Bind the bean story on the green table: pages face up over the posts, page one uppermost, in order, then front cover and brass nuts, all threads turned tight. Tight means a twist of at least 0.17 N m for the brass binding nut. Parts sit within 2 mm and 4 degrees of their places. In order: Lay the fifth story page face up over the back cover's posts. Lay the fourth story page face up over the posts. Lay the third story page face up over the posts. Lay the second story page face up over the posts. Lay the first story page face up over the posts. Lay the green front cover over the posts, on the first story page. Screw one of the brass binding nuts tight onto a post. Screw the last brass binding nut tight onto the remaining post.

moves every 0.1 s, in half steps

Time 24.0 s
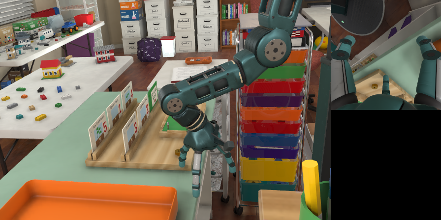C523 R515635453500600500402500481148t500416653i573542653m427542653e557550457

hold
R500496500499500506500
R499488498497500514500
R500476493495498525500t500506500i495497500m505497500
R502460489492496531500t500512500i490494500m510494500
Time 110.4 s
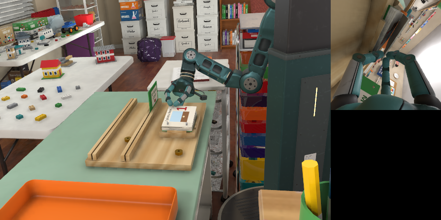C523 R498623553461525411492403476007t500485652i508505651m491505651e578615582

R501506513
R503504515
R503502515
Ri502501500m498501500
R502500503t500501500i503502501m497502501
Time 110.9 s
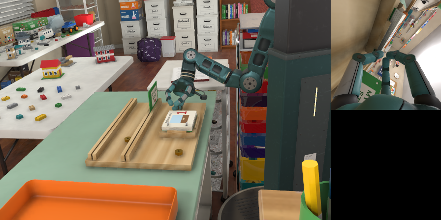C523 R499624557461526411492403476007t500485652i509505651m491505651e578614583

hold
Rt500500501i503502502
R500498500t500496501i505503501m496502501
R499492503504496507500t500491501i509505501m492505501
R500482507509490513500t500492500m492504500
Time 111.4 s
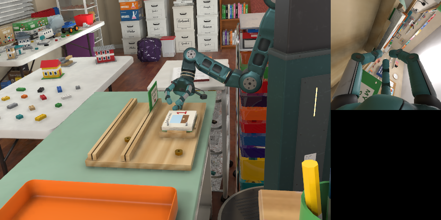C523 R499623557463526411495404474022t500480653i517510652m484509653e578614583

R499476517513486520500
R498474527513484525500
R497476533515482526500
R497476535517482527500
R496478538517482527500
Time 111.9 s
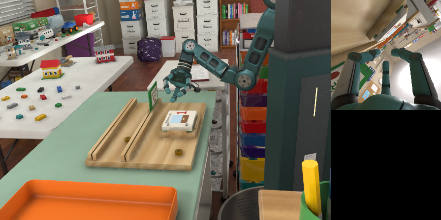C523 R499616565470531410522410462030t500477652i520512653m480512652e574613586

R495478541517482527500
R494478542516482525500
R492480543516482525500
R491482546517482527500
R491482546517482527500
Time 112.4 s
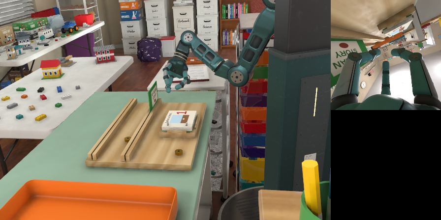C523 R497611577477539411549426455030t500477652i520512653m480512652e569610592

R491482546519482526500
R493482548519482526500
R490484547518482524500
R488484548518482524500
R488484548518482524500
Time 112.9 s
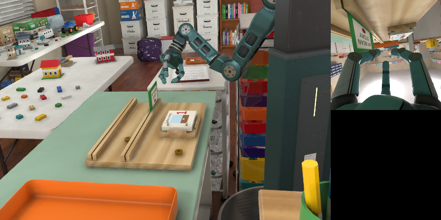C523 R495607589482549415572447454030t500477652i520512653m480512652e564606599

R488484548521482525500
R488486548521482525500
R485488547520482523500
R483490544521480522500
R481492541521480522500
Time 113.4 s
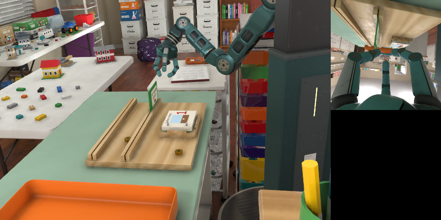C523 R491604602485561422588473461030t500477652i520512653m480512652e559601606

R478498533520482523500
R475504521517482520500
R475512497512488511500
R476518477
R486516478
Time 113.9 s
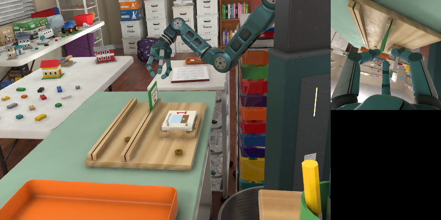C523 R485607603486567427594487469030t500477652i520512653m480512652e556599606

hold
R500500500
hold
hold
hold
R497512488t500502500i498499500m502499500
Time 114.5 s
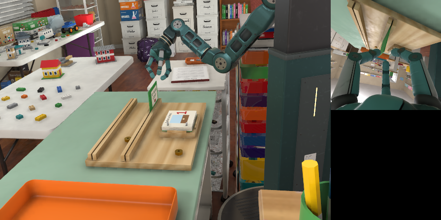C523 R484607603485567427594487469030t500477652i520512653m480512652e556599606

R495524474i497498499
R495528470i498499500
R492524472t500502499i497498499m502499499
R491524475t500502500i498499500m502499500
R493520478i498499499m502499499
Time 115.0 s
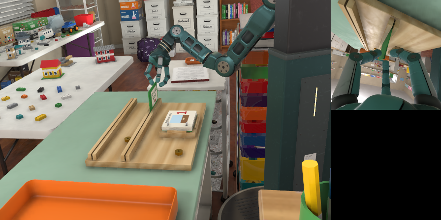C523 R483614596485567427594487469023t500480652i517510652m482510652e558602601

R499512487t500501500
R500504496i500500501m499500500
Rt500501500i499499500m501500500
Rt500501500m500500501
Rt500504500i496497500m503498501
Rt500504500
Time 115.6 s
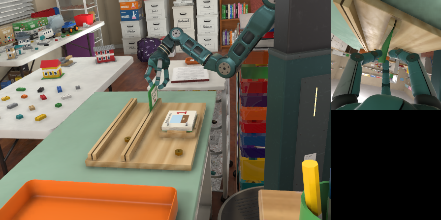C523 R482615594485567427594487469019t500482652i515509652m484509652e558603600

Rt500504500i496498500m504498500
Rt500504500i496497500m505497500
Rt500504500i496497500m505497500
Rt500504500i496498500m505497500
Rt500499500i495497500m505497500
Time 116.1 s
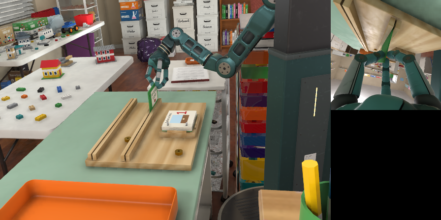C523 R482615594485567427594487469007t500487653i509505653m489506653e558603600

Ri495497500m506497499
Rm507496499
Rt500504499i499499499m503498498
hold
R501500502t500505499i498499498m503498497
R503500508
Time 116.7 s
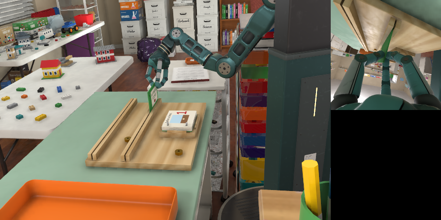C523 R482615594485567427594487469003t500487653i506504652m492505653e558603600

R503498515498500501500
R503492512492500503500
R501486502483500504500
R497480492477500505500
R497478485473500506500
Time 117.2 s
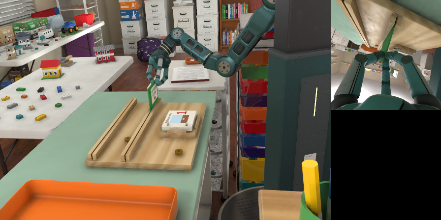C523 R483613596484561422594486470003t500487653i506504652m492505653e559602602

R497478481470500505500
R497478481470500505500
R496480483471502507500
R497482485473502506500
R498484489474500505500
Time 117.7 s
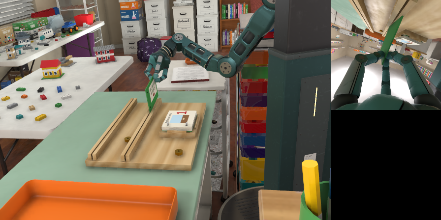C523 R481606590481535408595484474003t500487653i506504652m492505653e561603602

R497484492477500505500
R498488494479500504500
R500490496483500504500
R501494497489500502500
hold
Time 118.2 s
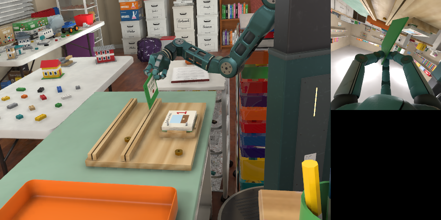C523 R481603589480519404596483477003t500487653i506504652m492505653e562604602

hold
hold
R498500501496500500500
R496500500489500502500t500503499i499499499m503498499
R496500500488500503500
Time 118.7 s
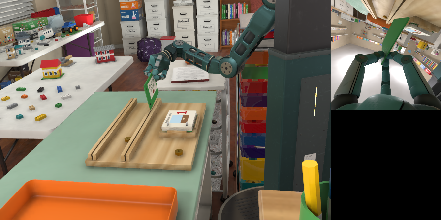C523 R481603589480515403596482477003t500487653i506504652m492505653e562604602

R497500502488500503500m502499499
R497500502488500503500
R498500501488502503500
hold
R500500500
